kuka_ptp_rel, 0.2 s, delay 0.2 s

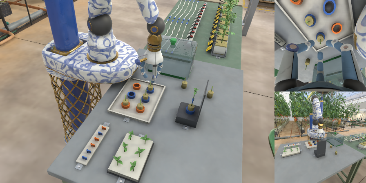R joints 31 13 31 142 -14 28 -113, 336 -9 98, 0 0 -100, -58 82 0, 38, tips 0 -27 147, 23 13 147, -23 14 147. Torso joints 589. Base. Camera 631 -802 719, -32 69 -65, 90 44 3

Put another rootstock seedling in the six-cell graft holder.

PTP_REL {A1 0.18, A2 -0.47, A3 0.19, A4 0.02, A5 0.53, A6 0.34, A7 -0.45}
GRIP(37.7)
